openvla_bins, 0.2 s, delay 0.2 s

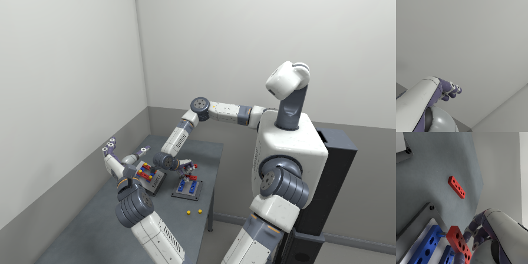R -38 240 1090, 55 79 28, 22 -46 86, 9, tips 18 30 107, 18 63 108, 7 45 63, -10 43 57, -22 42 51. L -219 42 670, 19 -58 79, 97 21 -8, 96, tips 15 12 123, 21 -106 124, 4 -106 125, -13 -107 122, -28 -104 102. Camera 784, 0 -88 -48

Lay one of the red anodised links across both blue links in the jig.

128 130 129 128 128 128 0 128 128 128 128 128 128 128 128 128 128 128 128 128 128 128 128 128 128 128 128 128 255 128 128 128 128 128 128 128 128 128 128 128 128 128 128 128
